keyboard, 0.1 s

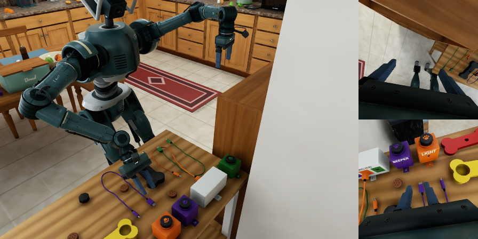R -118 749 642, 48 76 -43, -67 0 -74, 32. L 207 455 1154, 0 100 0, -52 0 -85, 110. Base. Camera 820, 0 56 83, 100 0 0

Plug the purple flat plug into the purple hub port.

R> a1 f2
